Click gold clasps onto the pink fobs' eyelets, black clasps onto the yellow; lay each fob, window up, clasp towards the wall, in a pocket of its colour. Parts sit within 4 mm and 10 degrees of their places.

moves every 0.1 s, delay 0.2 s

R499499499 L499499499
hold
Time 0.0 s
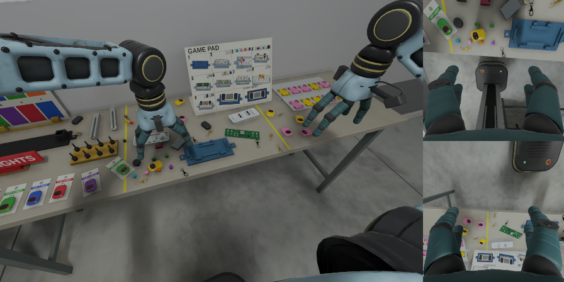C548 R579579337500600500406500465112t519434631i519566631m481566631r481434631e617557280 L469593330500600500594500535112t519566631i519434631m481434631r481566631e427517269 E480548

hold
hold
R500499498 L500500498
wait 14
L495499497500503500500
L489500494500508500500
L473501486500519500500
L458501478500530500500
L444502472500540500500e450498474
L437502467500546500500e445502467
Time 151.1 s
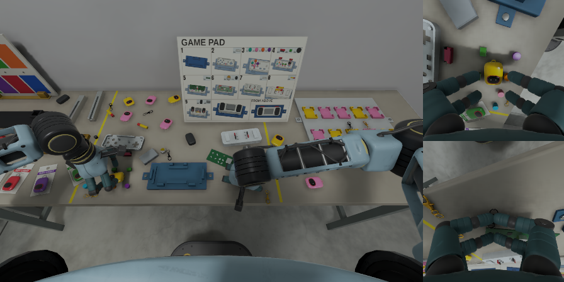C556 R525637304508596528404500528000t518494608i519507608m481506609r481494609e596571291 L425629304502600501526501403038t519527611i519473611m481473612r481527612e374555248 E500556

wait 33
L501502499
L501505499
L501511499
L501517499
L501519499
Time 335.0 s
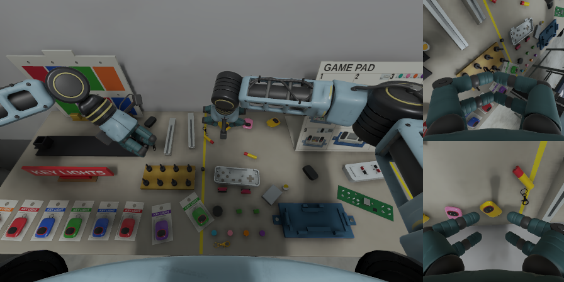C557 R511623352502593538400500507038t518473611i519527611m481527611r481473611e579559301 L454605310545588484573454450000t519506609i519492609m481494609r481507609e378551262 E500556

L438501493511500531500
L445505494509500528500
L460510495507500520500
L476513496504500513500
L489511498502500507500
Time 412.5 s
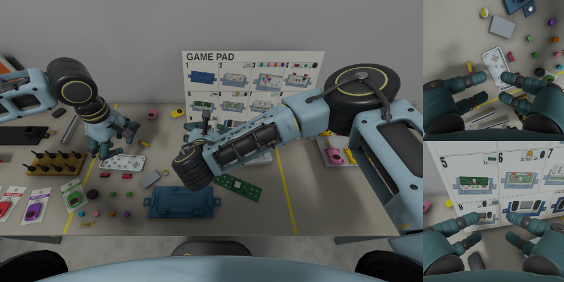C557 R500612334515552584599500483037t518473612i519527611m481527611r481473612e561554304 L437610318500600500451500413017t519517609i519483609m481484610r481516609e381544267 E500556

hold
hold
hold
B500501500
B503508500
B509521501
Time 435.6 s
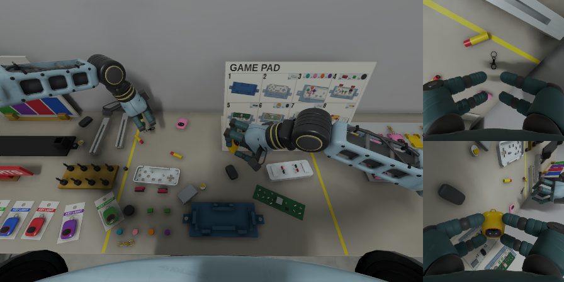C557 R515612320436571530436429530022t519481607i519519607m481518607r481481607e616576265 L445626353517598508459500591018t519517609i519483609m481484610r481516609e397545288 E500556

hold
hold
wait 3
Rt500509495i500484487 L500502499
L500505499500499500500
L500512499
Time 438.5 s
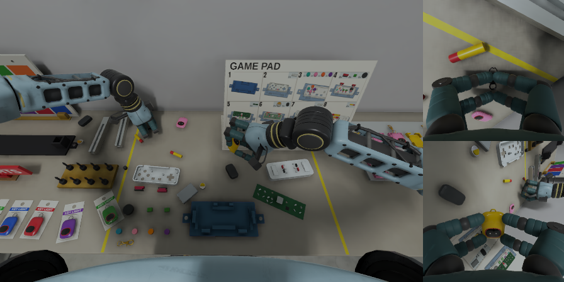C556 R515611320436571530436429530022t519481607i519519607m481518607r481481607e616576265 L445636354515599507458500591000t519506608i519492609m481494610r481507610e400548291 E500556

hold
L500498499
L500492498
L500479498500499499500
L501464497499496499500
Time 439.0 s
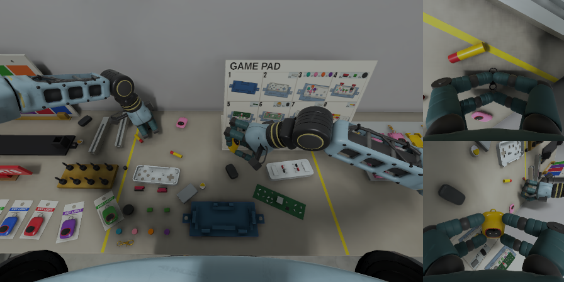C556 R515611320436571530436429530022t519481607i519519607m481518607r481481607e616576265 L445636353515599507458500591000t519506608i519492608m481494609r481506609e400548291 E500556

L505453493496487497500
L509449488493476494500e492479491
L514455482489463492500e492480490
L518465477485453490500e493484491
L520479474481447490500e495489493
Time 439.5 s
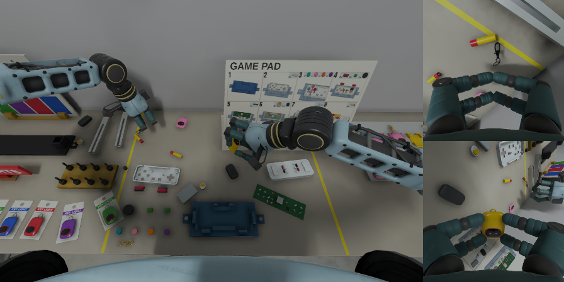C557 R515611320436571530436429530022t519481607i519519607m481518607r481481607e616576265 L446622351518598506446504584000t519506608i519493608m481494609r481506609e397543287 E500556

L521489473479445490500
L521496473477445491500
L521499472475445492500
L521500472474446493500t499500500i500502500m500502499e497497496
L521500473473446494500e498496497
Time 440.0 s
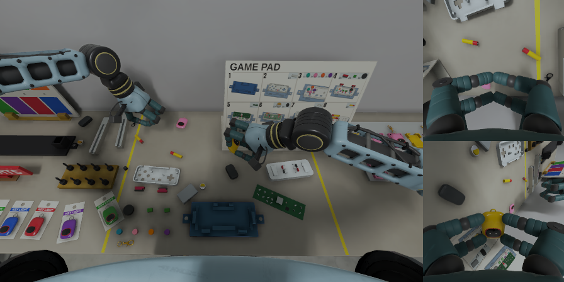C557 R515611320436571530436429530022t519481607i519519607m481518607r481481607e616576265 L455613340531595498406531513000t519506608i519493608m481494609r481506609e393538283 E500556

L521500473472447495500r500498498e496502496
L521500473470447496500t500499500
L521500473468449496500
L520500473467449497500e495509497
L520500473466450498500
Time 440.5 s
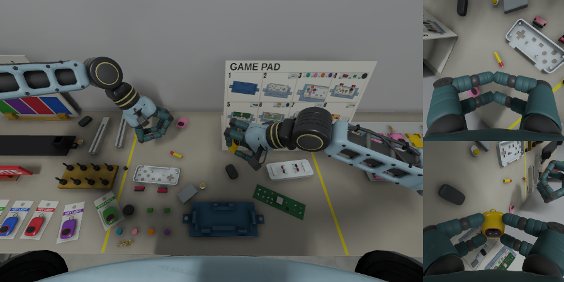C557 R515611320436571530436429530022t519481607i519519607m481518607r481481607e616576265 L465613329543589490432525431000t518506609i519493609m481494609r481507609e391538281 E500556

L521500472465451500500i500502498
L521500473463452500500e497508498
L521500473462454501500m500502498e498509499
L521500473461455502500e495512497
R499500499i500484486 L521500473460456503500m500501499
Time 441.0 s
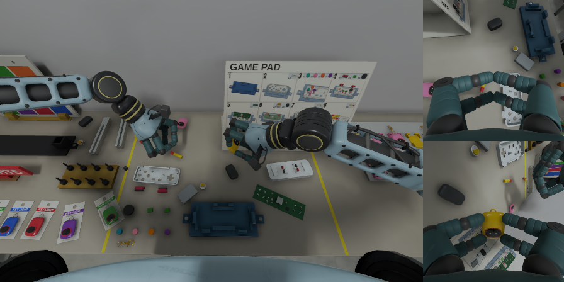C556 R515611320436571530436429530022t519481607i519519607m481518607r481481607e616576265 L474613317556581482498480402000t518506609i519493609m481494609r481507609e390541280 E500556

R495500499 L524501473461459503500m500501499r500498499e499511501
R488500499 L528501474464464503500
R478499500 L533501477473474503500
R470499501 L535501482483484502500
R469499501 L532501489
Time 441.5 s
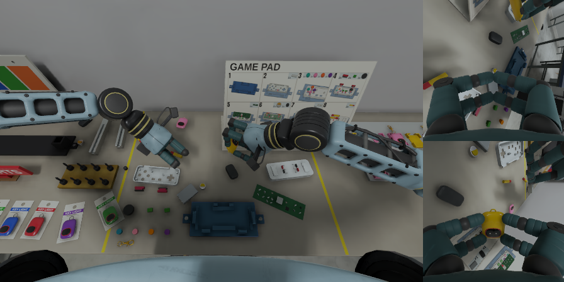C556 R513612320436571530436429530022t519480607i519519607m481518607r481481607e615577266 L483613307565572476547437438000t518506609i519493609m481493609r481507609e389544280 E500556

R474498500 L527500495497497500500
R483499499 L518498500
L511497504
hold
R499499499 L502499502
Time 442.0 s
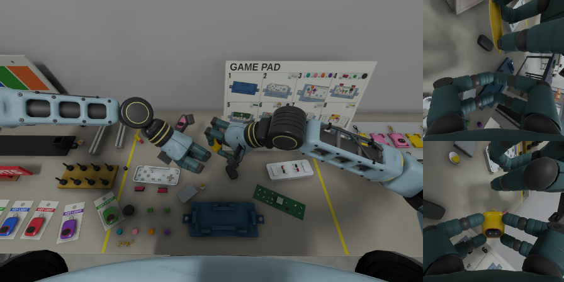C557 R502611320436571530436429530022t519480607i519519607m481518607r481481607e607582274 L496614303567570474556430455000t518506609i519493609m481493609r481507609e396544287 E500556

hold
hold
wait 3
R501500501 L499500497i500501499
R503500504 L497500495
R506499507 L493501491
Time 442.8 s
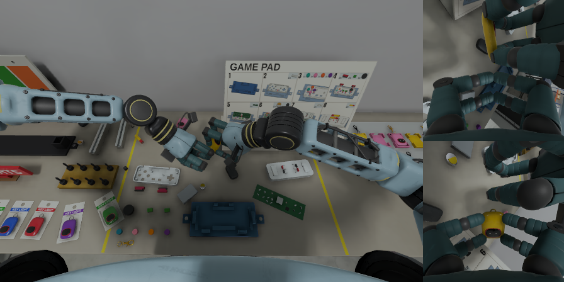C557 R501611321436571530436429530022t519480607i519519607m481518607r481481607e606583274 L497613304567570474556430455000t518506609i519493609m481493609r481507609e397544288 E500556

R511499509 L488501490
R520499508 L478501492501501500500r500499498
R528500504 L468500498503503501500t500499499
R527500501 L459499510510508504500t500501499i500499499m500498499r500502499e481496479
R521499500 L454499522517514507500t500506500i500494500m500492500r500507500e486492483
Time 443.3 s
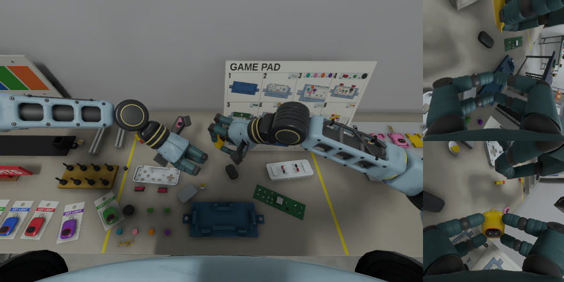C557 R506611324436571530436429530022t519480607i519519607m481518607r481481607e608581273 L492614301567570475555430454000t518506609i519493609m481493609r481507609e393544284 E500556

R512499500 L450499534523522511500t500510501i500491501m500489501r500511501e494488491
L448499542527528514500t500509501i500492501e500487497
L447498547529533517500
L447498548528535518500r500502500
L447498549526537519500
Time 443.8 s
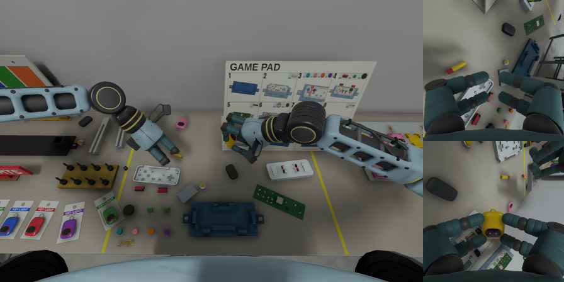C556 R513611324436571530436429530022t519480607i519519607m481518607r481481607e614578268 L471614313551584481546454424015t518516609i519485609m481484609r481516609e388542278 E500556

L447498549523538520500
L447498549520539522500m500501500r500499500e514489513
L448498549518540523500e516488514
L448499549515540524500
L449500547513539524500e514500514
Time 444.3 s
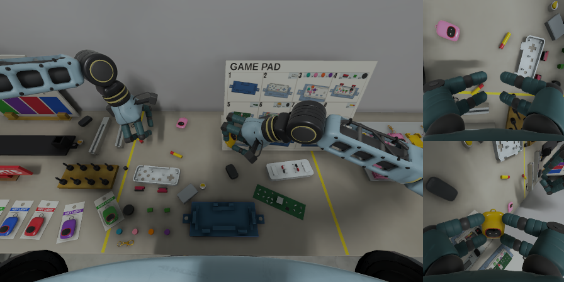C557 R513611324436571530436429530022t519480607i519519607m481518607r481481607e614578268 L448614334519598494502493400017t518517609i519484609m481483609r481517609e391538280 E500556

L455505541509534522500e512506513
L465510532506528519500e511508512
L478512520504518513500
L489511511
L496508504
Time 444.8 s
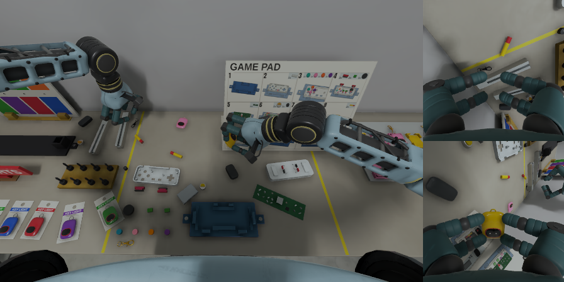C557 R513611324436571530436429530022t519480607i519519607m481518607r481481607e614578268 L428617353488599507452500412017t518517609i519484609m481483609r481517609e397538286 E500556

L499503501501501502500
L500501499
hold
hold
hold
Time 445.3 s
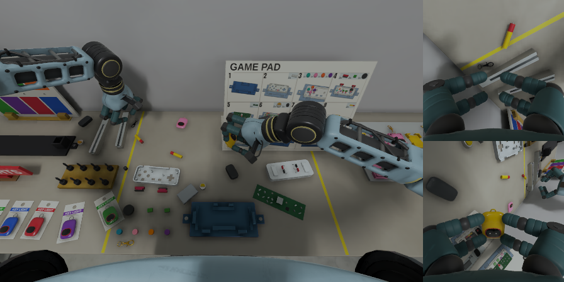C557 R513611324436571530436429530022t519480607i519519607m481518607r481481607e614578268 L427619354485598509450500414017t518517609i519484609m481483609r481517609e397539287 E500556

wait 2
L499499499500498502500
L498499499499495506500
L497499499498492510500
L497499498498490514500e516505513
L496500498498489516500
Rt500508496i500484485m500487491 L496500498499488517500
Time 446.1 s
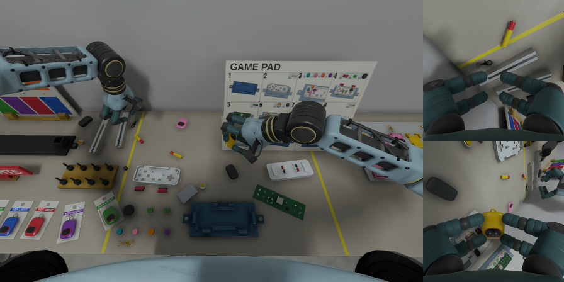C557 R513611324436571530436429530022t519480607i519519607m481518607r481481607e614578268 L426619354477597506455495411017t518517609i519484609m481483609r481517609e401539290 E500556

L496500498499488518500
L496500497500488518500
L495499497501489518500e522510514
L495500498501489518500e522511512
L495501498501490518500e523513512
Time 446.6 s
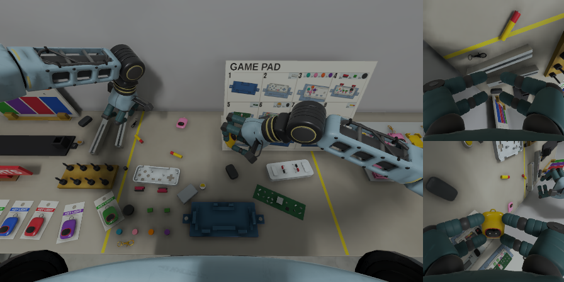C557 R513611324436571530436429530022t519480608i519519607m481518606r481481607e613578268 L423619353453588498474484405017t518517609i519484609m481483609r481517609e410541296 E500556

L495504498502490517500e525514513
L496509498502492516500e525514511
L497518498502494512500
L498524498
L499529498501499503500
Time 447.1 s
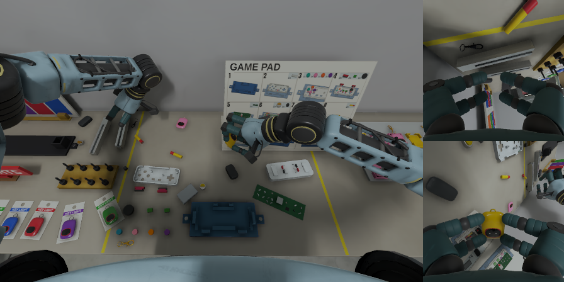C557 R513611324436571530436429530022t519480608i519519607m481518606r481481607e613578268 L421620352435575492492482402017t518517609i519484609m481483609r481517609e417546300 E500556

L499528498
L500520499
L500512499500500500500
L501506499
L502502500
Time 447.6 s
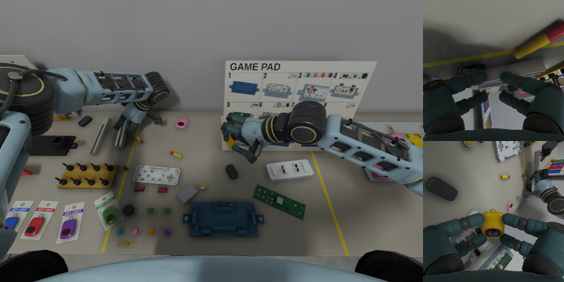C557 R513611324436571530436429530022t519480608i519519607m481518606r481481607e614577268 L420631352430571491496483402017t518517609i519484609m481483609r481517609e422553301 E500556

L507501502
L513501504
L521501503500500499500i500498501
R500500499 L526501501500499498500
L529501497500496496500i500497502
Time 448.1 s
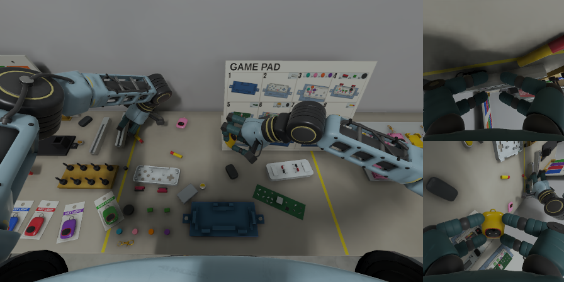C556 R513611324436571530436429530022t519480608i519519607m481518606r481481607e613578268 L422632353430571490496483402015t518517609i519485608m481483609r481517609e425555302 E500556

L530501494500494495500i500497502
L529501489500490493500i500497502e514502503
L528502487500487492500i500497502
L527502484500484491500
L525502482501482491500
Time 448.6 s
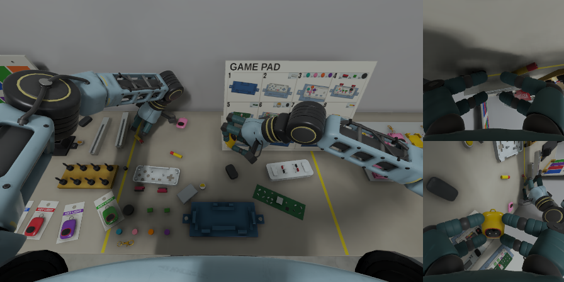C557 R513611324436571530436429530022t519480608i519519607m481518606r481481607e613578268 L434633352435575486502483401017t518517609i519484608m481483609r481517609e431557303 E500556

L523502478501481492500
L521502476501481494500e495500499
L519501474500481495500i500499502e494498499
L517501472500481497500e493498499
L515501471500482498500
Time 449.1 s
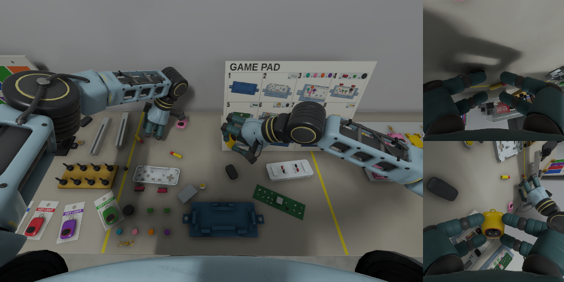C557 R513611324436571530436429530022t519480608i519519607m481518606r481481607e613578268 L446633344451583472527484405018t518517609i519482609m481483609r481517609e430556303 E500556

L512501471499484499500i500500502
L509501475499487499500
Rt500509495m500488493r500515489 L506501480499490499500i500500502
L504500487499494500500
L502499492
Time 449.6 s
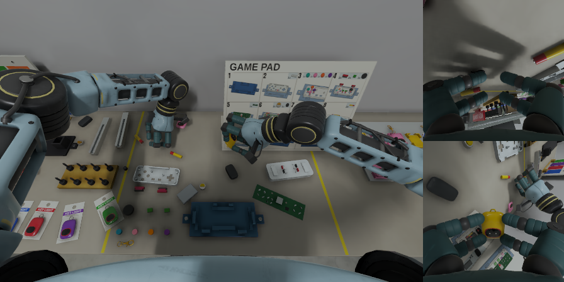C557 R513611324436571530436429530022t519480608i519519607m481518606r481481607e613578268 L451634334460584463547484413018t518517609i519483609m481483609r481517609e426555302 E500556

L501492496499498500500
L500483497
L500472499502496500500i500500499
L500464500505492501500
L500466503511481501500e486478496
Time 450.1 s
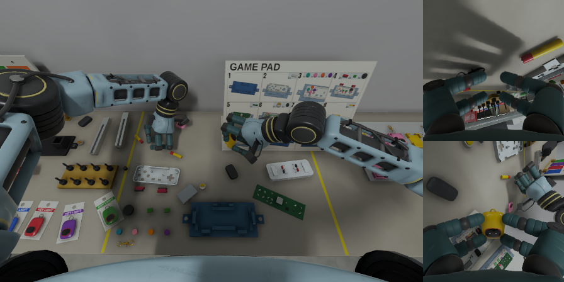C557 R513611324436571530436429530022t519480608i519519607m481518606r481482607e613578268 L452630330463584460552483416018t518517609i519482611m481483609r481517609e423553302 E500556

L500474505516470502500i500501499
L501484507519461502500
L501492507520455502500
L501497507519452500500
L501499508518450499500
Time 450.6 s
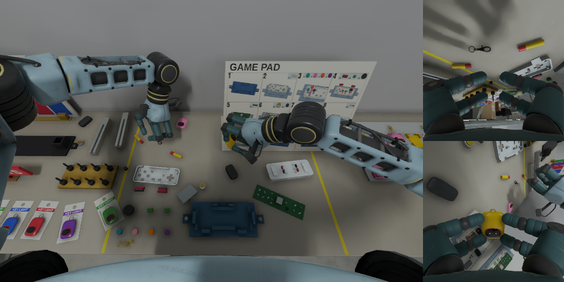C557 R513611324436571530436429530022t519480608i519519607m481518606r481482607e613578268 L453620332473590465575497434017t518517609i519483609m481483609r481517609e416547300 E500556

L501500508515449498500
L502503508513450497500
L502510506510455496500
L501517505507463496500
L500520503504476497500
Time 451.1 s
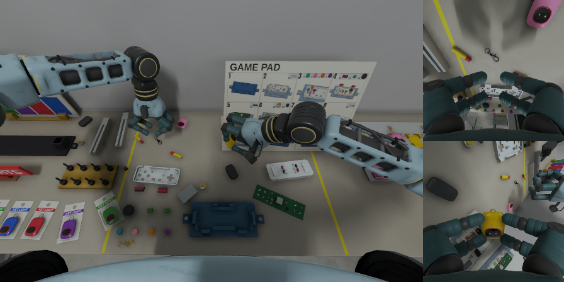C557 R513611324436571530436429530022t519480608i519519607m481518606r481482607e614578268 L454620336495597477600505502017t518517609i519483609m481483609r481517609e406546295 E500556

L500519501502487498500
L500512500
L500506499
hold
hold
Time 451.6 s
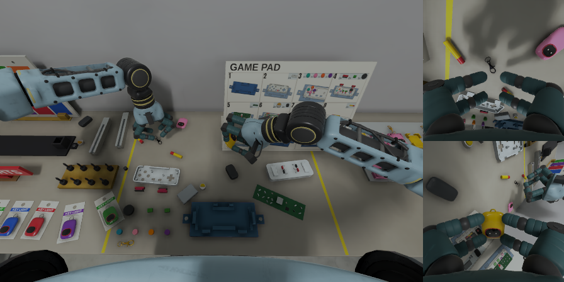C557 R513612324436571530436429530022t519480608i519519607m481518606r481482607e614578268 L455627338506598484593500537017t518517609i519483609m481483609r481517609e403550292 E500556

hold
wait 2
L501502500499500500500
L501505500497500499500
L502512501495500498500
L502518502493500497500
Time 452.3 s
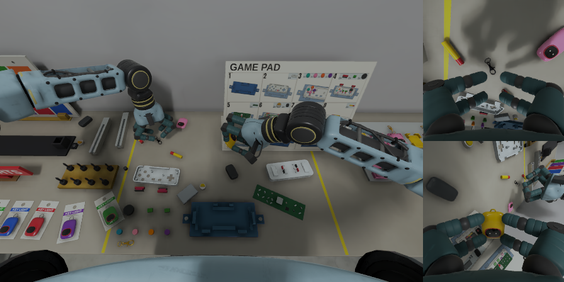C557 R513611324436571530436429530022t519480608i519519607m481518606r481482607e614578268 L455628338506598483593500537017t518517609i519483609m481483609r481517609e403550292 E500556

L501521501e512510507
L501520500e510510506
L500514499e506507504
Re500498502 L500507499500500500500e503505502
Le502502501
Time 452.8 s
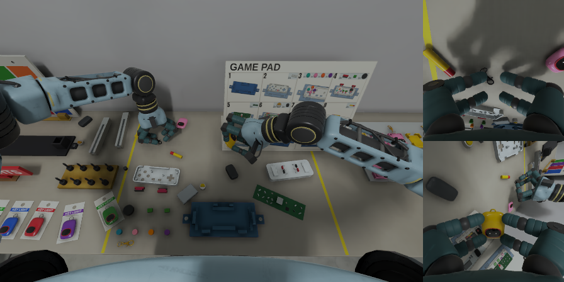C557 R513611324436571530436429530022t519480608i519519607m481518606r481482607e614578268 L456636339509597476593500537017t518517609i519484609m481483609r481517609e407554295 E500556

L499502500
hold
Li500499501
L499500500
L499497500
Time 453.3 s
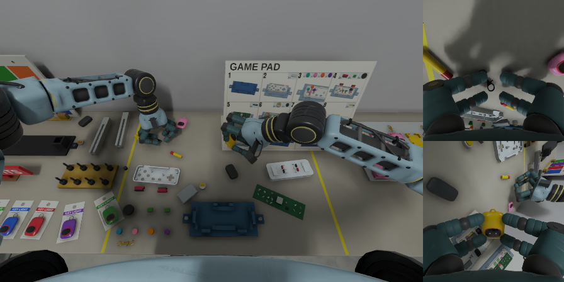C556 R513611324436571530436429530022t519480608i519519607m481518606r481482607e614577269 L456636339509597476593500537016t518516609i519484608m481483609r481517609e407555296 E500556

L498487500
L498476498501499500500
L494468495504499501500
L490467492507498503500
L490480493507498503500
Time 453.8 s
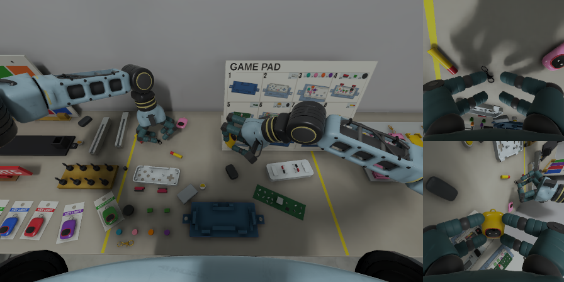C557 R513611324436571530436429530022t519480608i519519607m481518606r481482607e614577268 L455630339509597478593500537017t518517609i519483609m481483609r481517609e405552294 E500556

L493495496
L497505498
L499507499
L500505499
hold
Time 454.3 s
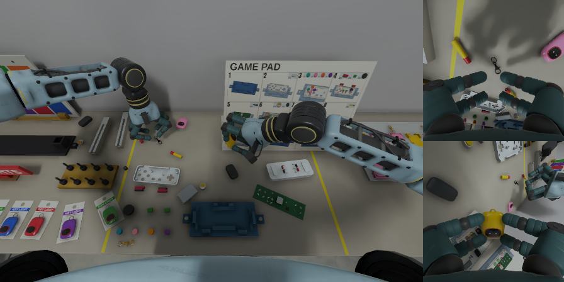C557 R513611324436571530436429530022t519480608i519519607m481518606r481482607e614577268 L452626338507598484592500539017t518517609i519483609m481483609r481517609e401549291 E500556

hold
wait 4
L502501500500499500500
L505503502499499499500
L510509506498497499500
L514515508497497498500
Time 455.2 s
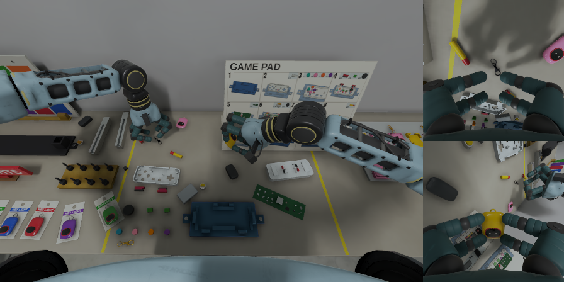C557 R513611324436571530436429530022t519480608i519519607m481518606r481482607e614577268 L453627338507598484592500539017t518517609i519483609m481483609r481517609e401550291 E500556

L512519508497497499500e519511512
L509520505498498499500e515508508
L504516502
L502511500
L500506499
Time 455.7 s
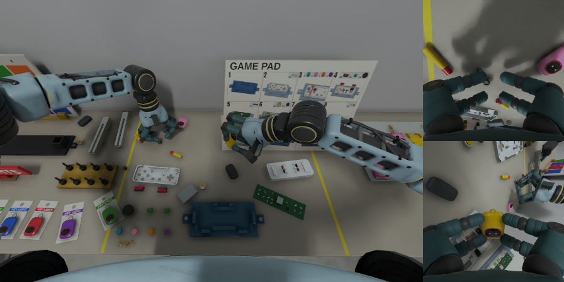C557 R513611324436571530436429530022t519480608i519519607m481518606r481482607e614577268 L457634340509597480591500543017t518517609i519483609m481483609r481517609e407553295 E500556

hold
hold
hold
L499501500
L499500500
L499494499i500500501
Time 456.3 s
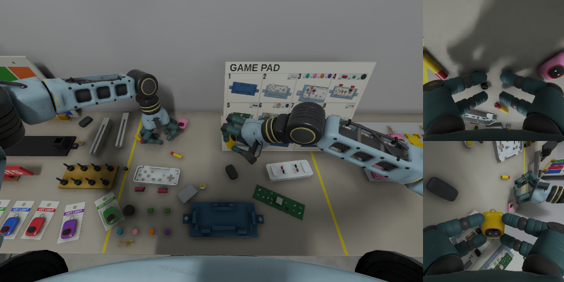C556 R513612324436571530436429530022t519480608i519519607m481518606r481482607e614577268 L457637341509598480590500543017t518516609i519483609m481483609r481517609e408555296 E500556

L498485498500499500500
L495473496501496501500
L491465493503493502500
L490471491503492502500
L490483492503493501500
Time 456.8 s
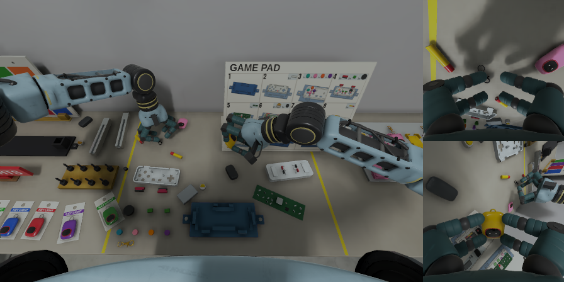C557 R513612324436571530436429530022t519480608i519519607m481518606r481482607e614577268 L456630340509598482589500546017t518517609i519483610m481483609r481517609e405551293 E500556

L494498495502495501500
L496506497
L499507498
Ri500484486m500488494r500515488
L500501499
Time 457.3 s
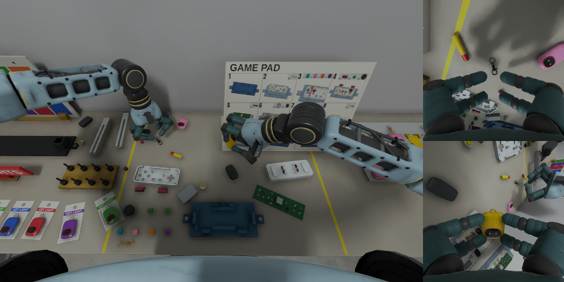C557 R513612324436571530436429530022t519480608i519519607m481518606r481482607e614577268 L453627338509599486585500552017t518517609i519483610m481483609r481517609e401549291 E500556

hold
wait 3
L500502498
L500505497
L500512497499499500500
L500518497
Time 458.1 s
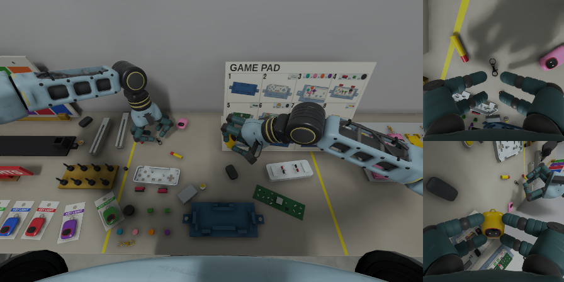C557 R513612324436571530436429530022t519480608i519519607m481518607r481482607e614577268 L453628338509599486585500552017t518517609i519483610m481483609r481517609e401550291 E500556

L500522497
L500522497500499500500
L500516499
L500509499e503502502
L500504499e502498501
